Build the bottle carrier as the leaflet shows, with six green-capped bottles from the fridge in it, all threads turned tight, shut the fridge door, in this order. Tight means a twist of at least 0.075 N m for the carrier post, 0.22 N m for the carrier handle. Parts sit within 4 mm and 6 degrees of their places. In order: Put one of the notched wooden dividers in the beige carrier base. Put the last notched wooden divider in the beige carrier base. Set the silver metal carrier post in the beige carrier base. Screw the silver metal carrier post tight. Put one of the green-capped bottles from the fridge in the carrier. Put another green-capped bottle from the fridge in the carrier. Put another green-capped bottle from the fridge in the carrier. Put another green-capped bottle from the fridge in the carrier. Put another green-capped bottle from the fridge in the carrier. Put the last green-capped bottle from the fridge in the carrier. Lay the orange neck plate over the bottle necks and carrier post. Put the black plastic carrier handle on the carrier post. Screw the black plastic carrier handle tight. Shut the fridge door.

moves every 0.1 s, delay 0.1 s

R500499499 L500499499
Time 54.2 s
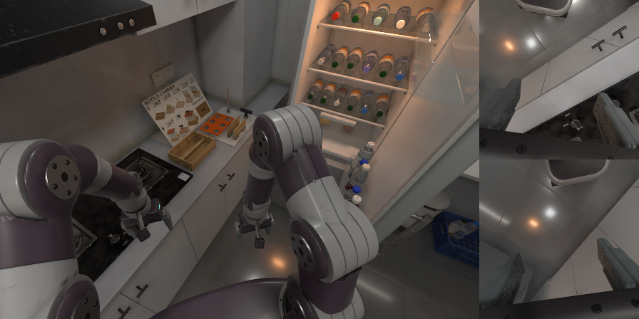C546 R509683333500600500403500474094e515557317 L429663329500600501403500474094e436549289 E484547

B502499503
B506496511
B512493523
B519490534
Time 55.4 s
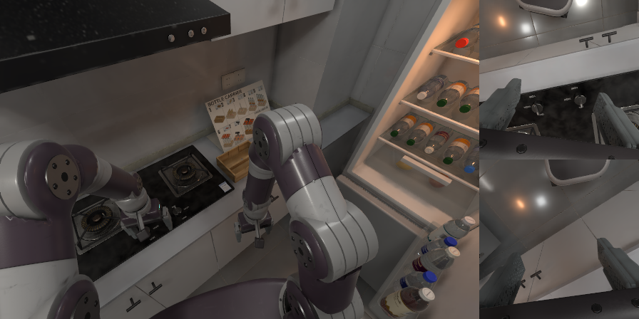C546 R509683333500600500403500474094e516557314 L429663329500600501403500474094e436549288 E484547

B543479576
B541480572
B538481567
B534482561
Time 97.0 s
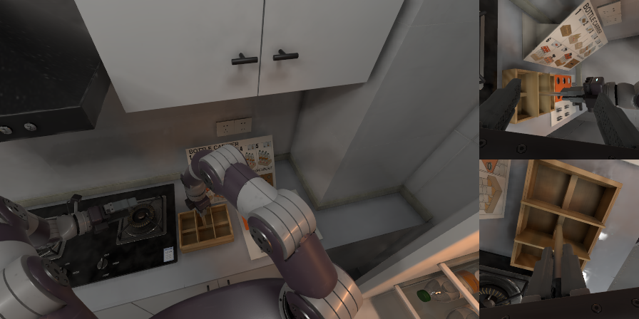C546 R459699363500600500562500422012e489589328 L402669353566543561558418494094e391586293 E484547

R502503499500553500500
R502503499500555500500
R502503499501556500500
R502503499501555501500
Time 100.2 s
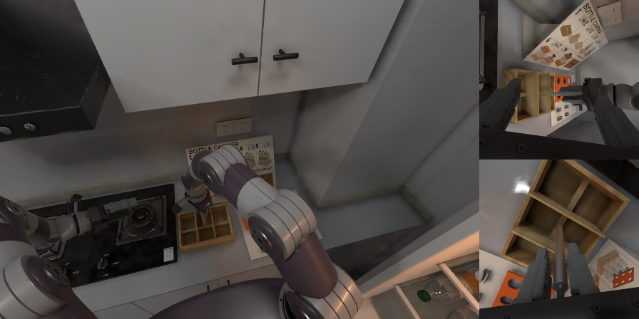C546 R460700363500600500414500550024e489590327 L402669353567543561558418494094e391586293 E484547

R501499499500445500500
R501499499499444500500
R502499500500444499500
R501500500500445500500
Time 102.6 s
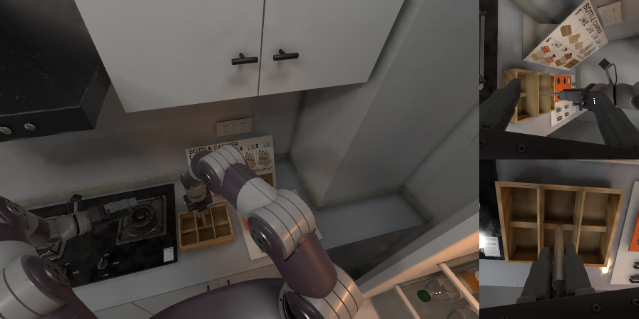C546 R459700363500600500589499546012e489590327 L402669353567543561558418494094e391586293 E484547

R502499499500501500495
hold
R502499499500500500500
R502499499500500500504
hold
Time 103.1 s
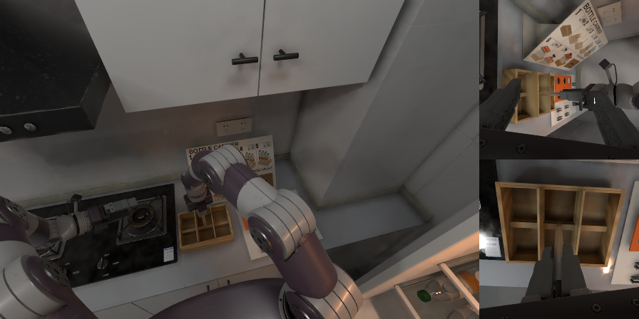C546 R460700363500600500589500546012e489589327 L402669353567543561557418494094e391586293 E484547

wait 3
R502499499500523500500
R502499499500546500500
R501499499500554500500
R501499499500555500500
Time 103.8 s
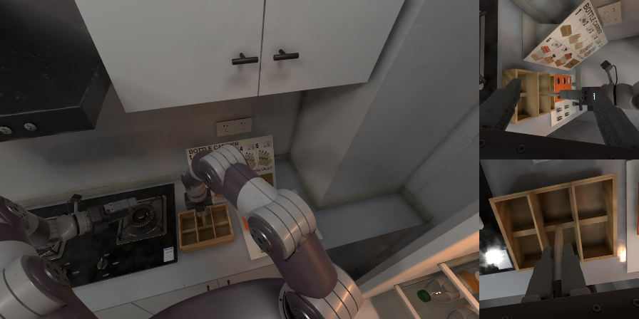C546 R460700363500600500599500513012e489589327 L402669353567543561557418494094e391586293 E484547

R502499499500556500500
R502499499500556500500
R502499499500555500500
R501499499500555500500
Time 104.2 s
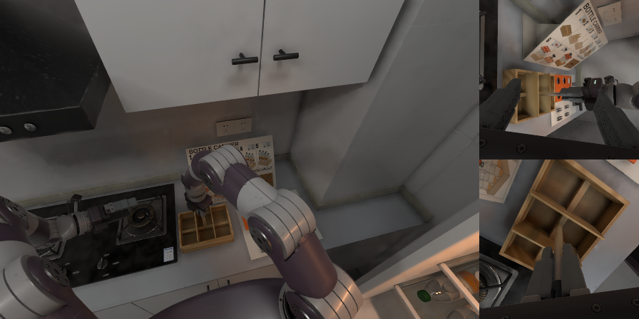C546 R460700363500600500577500436012e489590327 L402669353567543561557418494094e391586293 E484547

R502499499501556500500
R502499499501555500500
R502500499500555500500
R501500499500555501500
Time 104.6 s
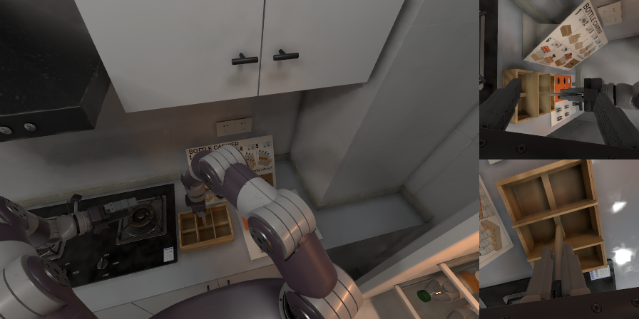C546 R460700363500600500504500400012e489590327 L402669353567543561558418494094e391586293 E484547

R501499499501556500500
R501499499501556500500
R501500499501555501500
R501499499501555500500
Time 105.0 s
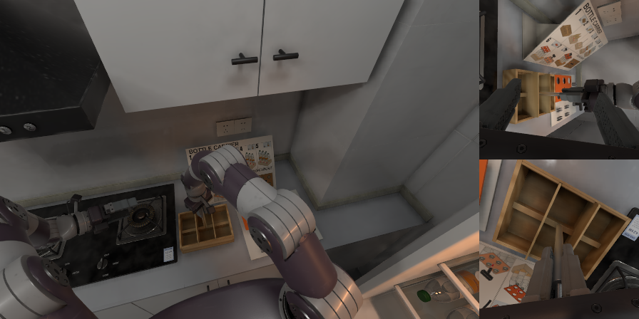C546 R460700363500600500429500430012e489590327 L402669353566543561558418494094e391586293 E484547

R501500499501555500500
R501500499501555500500
R501500499501556500500
R501500499501556500500
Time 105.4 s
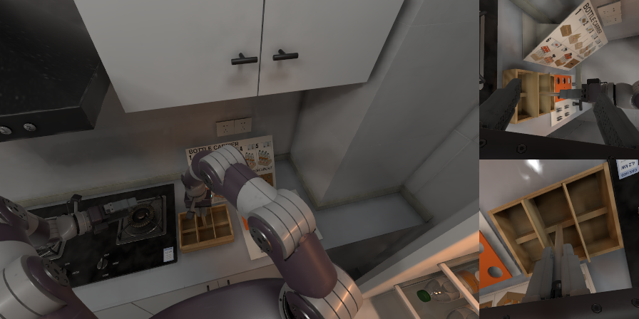C546 R460700363500600499400500505012e489590327 L402669353566543561558418494094e391586293 E484547

R501500499501555500500
R501500499501555500500
R501500499501556500500
R501500499501556500500
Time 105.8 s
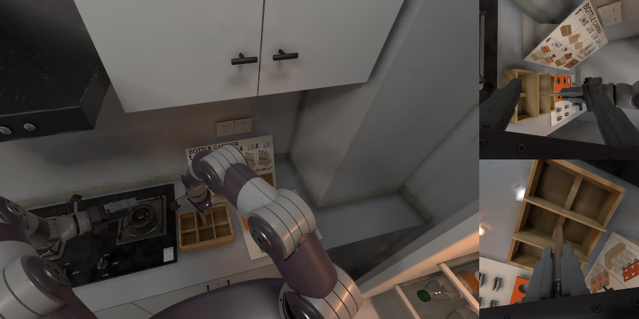C546 R460700363500600499437500577012e489590328 L402669353566543561558418494094e391586293 E484547

R501500499501555500500
R501500499501555500500
R500500499501555500500
R500500499500552500512
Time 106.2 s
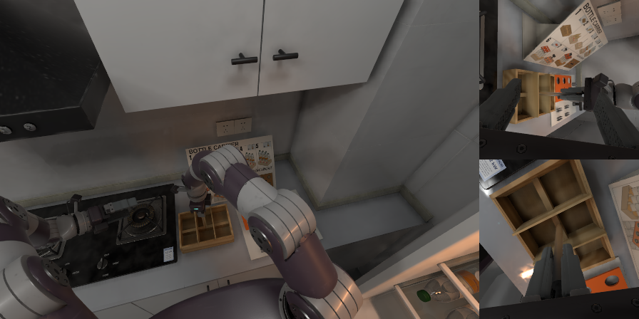C546 R460700363500600500515500599012e489590327 L402669353566543561558418494094e391586293 E484547

R501500499500532500500
R501500499501511500500
R501499500
R501498500500496500500
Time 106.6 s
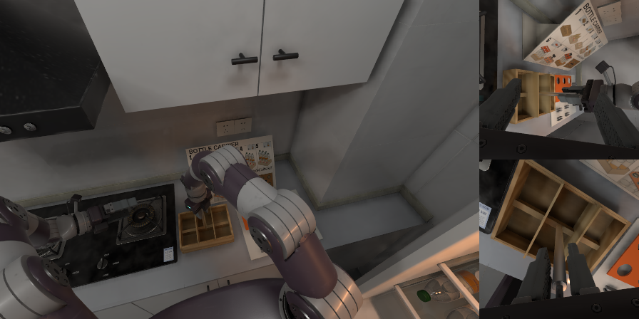C546 R460701363500600500560500580024e489590327 L402669353567543561557418494094e391586293 E484547

R502499499500477500500
R502499499500456499500
R501499499500446499500
R501499499500445500500
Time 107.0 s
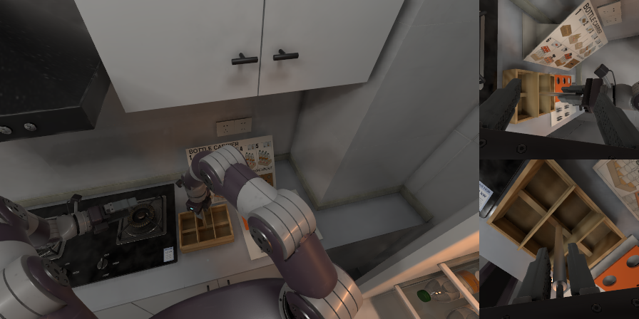C546 R460700363500600500530500595024e489590327 L402669353566543561558418494094e391586293 E484547

R501499500500445500500
R501499500500445500500
R501499499499445500500
R502499499499445500500
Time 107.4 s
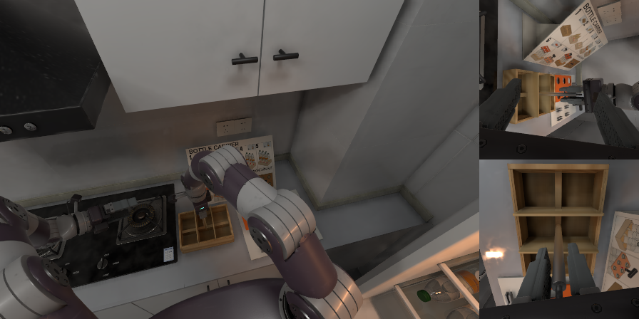C546 R459700363500600501450499587024e489590327 L402669353567543561558418494094e391586293 E484547

R502499499500444500500
R501499499500444500500
R501499499500445500500
R501499500500445500500
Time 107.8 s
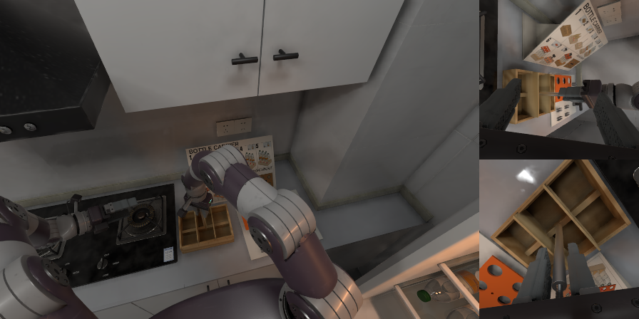C546 R460700363500600500402500521024e489590327 L402669353567543561558418494094e391586293 E484547

R501499500500445499500
R501499499500445499500
R501499499500444500500
R501499499500444500500
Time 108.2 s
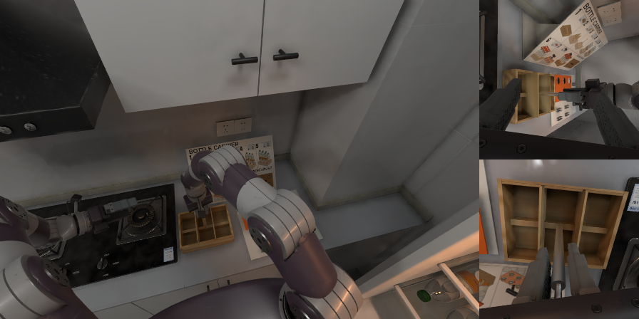C546 R460700363500600500418500443024e489590327 L402669353566543561558418494094e391586293 E484547

R502499499500445500500
R502499499500445500500
R501499500500445500500
R501499500500445500500
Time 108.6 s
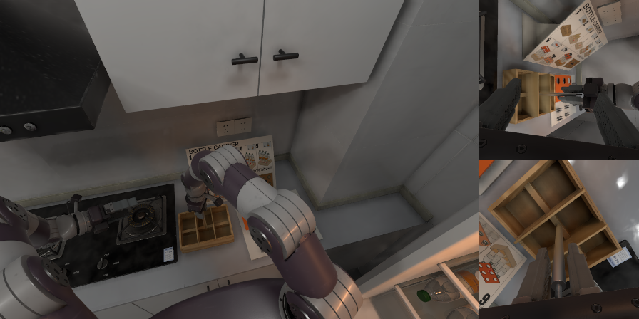C546 R460700363500600500488500401024e489590327 L402669353567543561558418494094e391586293 E484547

R501499499500444500500
R501499499500444500500
R501499499500445500500
R501498499500445500500
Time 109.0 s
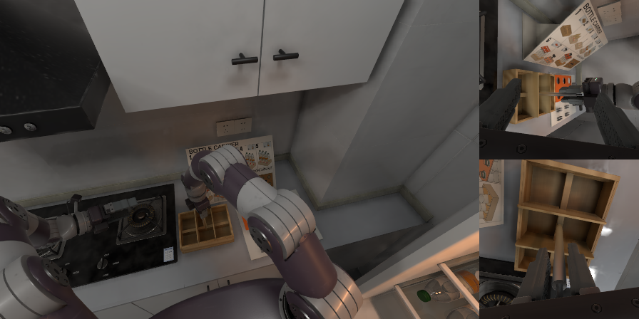C546 R460700363500600500566500424024e489590327 L402669353567543561558418494094e391586293 E484547

R501498499500445500500
R501499499500445500500
R502500500500444500500
R502499500500448500500
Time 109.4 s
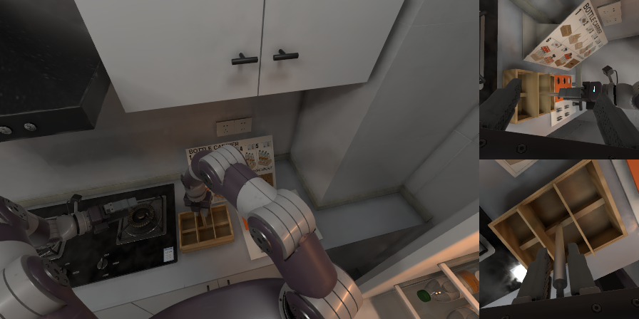C546 R459700363500600500600500497024e489590327 L402669353566543561558418494094e391586293 E484547

R501499499500468500500
R501499499501489500500
hold
R501499499500500501484
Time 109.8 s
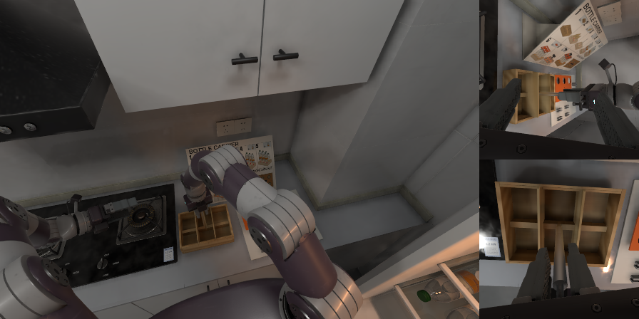C546 R460700363500600500589500545024e489590327 L402669353567543561558418494094e391586293 E484547

hold
hold
hold
R501499499500500500495
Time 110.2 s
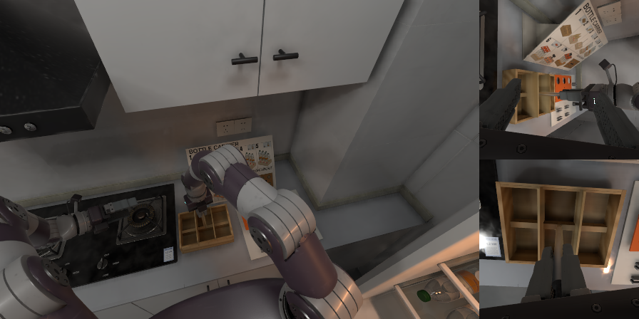C546 R459700363500600500589500546012e489589327 L402669353566543561558418494094e391586293 E484547

R502499499500500500504
hold
hold
hold
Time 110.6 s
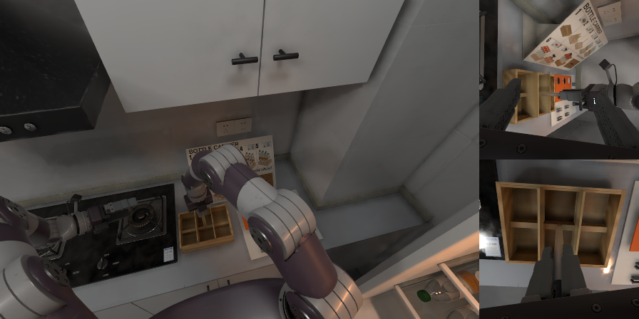C546 R460700363500600500589500546012e489589327 L402669353567543561557418494094e391586293 E484547

hold
R501499499500523500500
R501499499500547500500
R501499500500555500500
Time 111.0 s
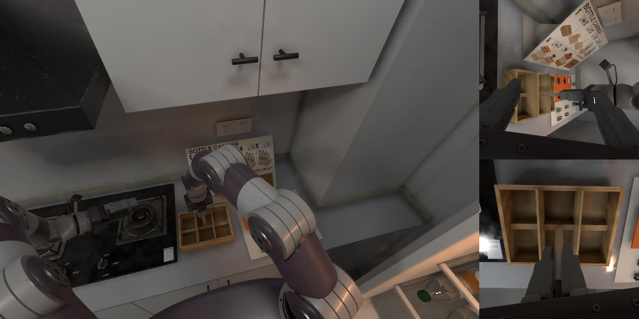C546 R460700363500600500594500533012e489589327 L402669353567543561558418494094e391586293 E484547

R501499500500555500500
R501499499500555500500
R501499499500555500500
R501499500500555501500
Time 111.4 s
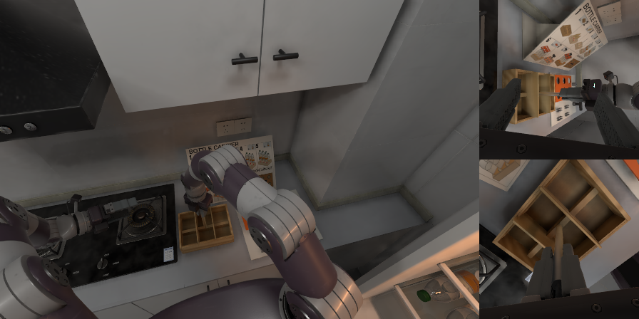C546 R460700363500600500588500453012e489590327 L402669353566543561558418494094e391586293 E484547

R501499500500556501500
R501499499500556500500
R501499499501555501500
R501499499501555501500
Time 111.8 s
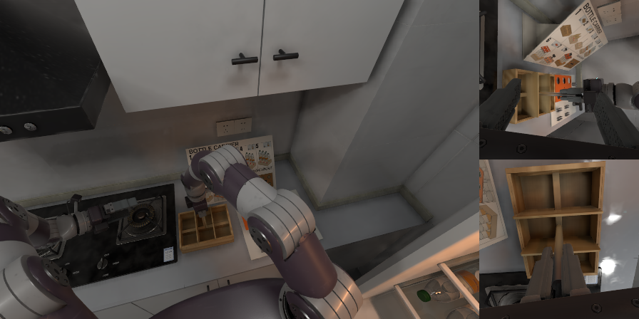C546 R460700363500600500524500403012e489590327 L402669353567543561558418494094e391586293 E484547

R501499500501556501500
R501499500501556501500
R501499499501555501500
R501499500501555501500
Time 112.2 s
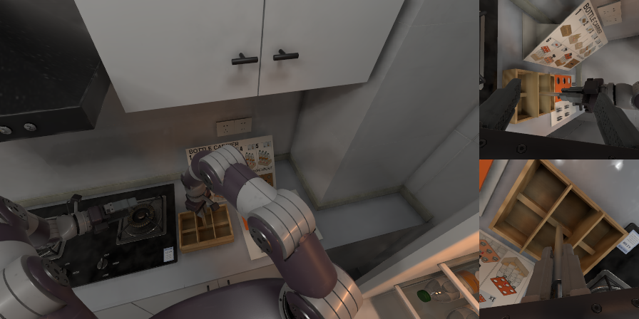C546 R460700363500600500444500417012e489590327 L402669353567543561558418494094e391586293 E484547

R501499500501555501500
R501499500501556500500
R501499500501556500500
R501499499501555500500
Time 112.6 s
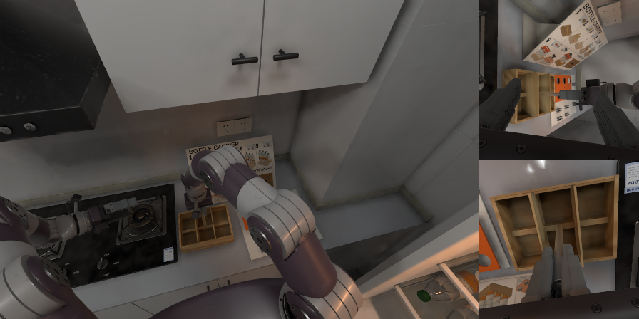C546 R460700363500600499401500485012e489590328 L402669353567543561558418494094e391586293 E484547

R501499500501555500500
R501499500501555500500
R501499499501555500500
R501499499501556500500
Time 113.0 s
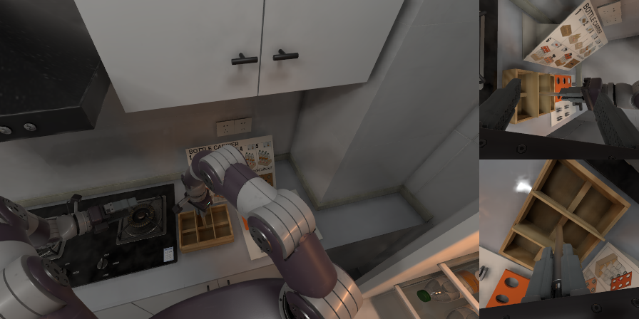C546 R459700363500600499422500563012e489590328 L402669353567543561558418494094e391586293 E484547

R502499500501556500500
R502499499501555500500
R501499499501555500500
R501499499500556500500
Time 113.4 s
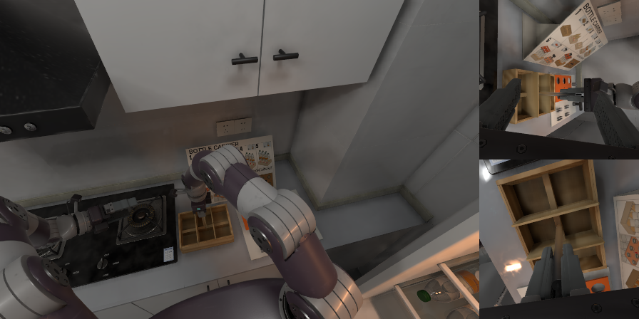C546 R460700363499600500495500600012e489590327 L402669353567543561557418494094e391586293 E484547

R501499499500552500512
R501499499500532500500
hold
R502500500501502500500
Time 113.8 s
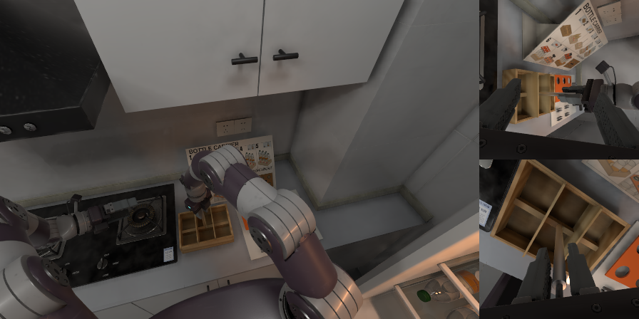C546 R459700363500600500559500580024e489590327 L402669353566543561558418494094e391586293 E484547

R502500500501496500500
R502499499500476500500
R501499499500456499500
R501499499500447499500
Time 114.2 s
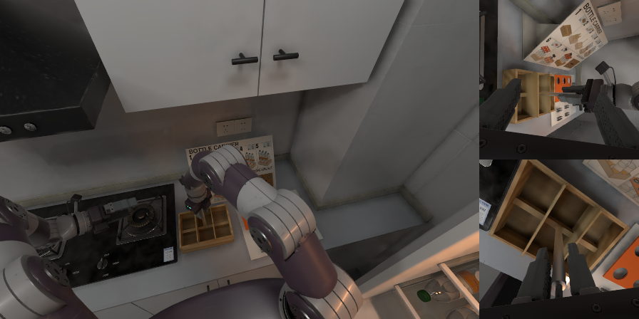C546 R460700363500600500548500588024e489590327 L402669353567543561558418494094e391586293 E484547

R501499499500445500500
R501499499499445500500
R502499499500444500500
R502499499500444500500
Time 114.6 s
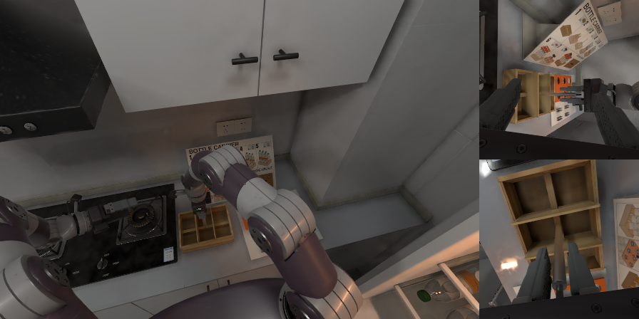C546 R460700363500600500470500595024e489590327 L402669353567543561558418494094e391586293 E484547

R501499499500445500500
R501499500500445500500
R501499500500445499500
R501499499500445499500
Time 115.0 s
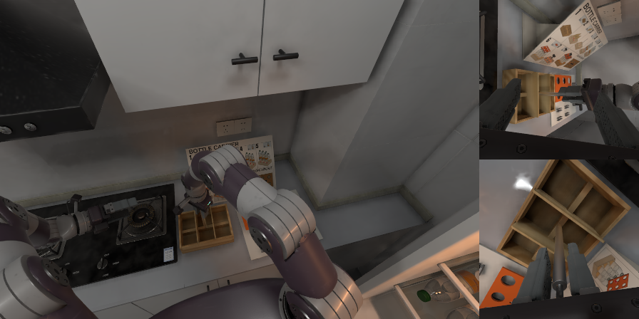C546 R460700363500600500409500542024e489590327 L402669353567543561558418494094e391586293 E484547

R501499499500444500500
R501498499500444500500
R502498499500445500500
R502499499500445499500
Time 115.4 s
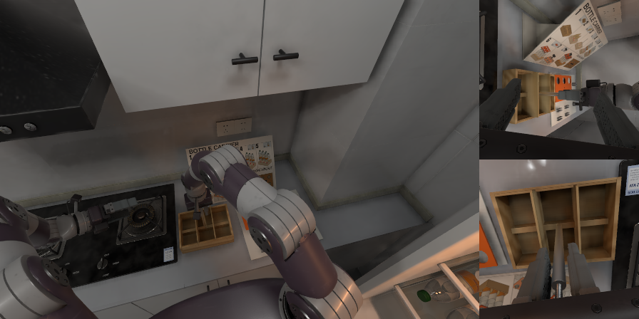C546 R460700363500600500408500460024e489589327 L402669353567543561558418494094e391586293 E484547

R501499500500445499500
R501499500500445500500
R501499499500445500500
R501499499500444500500
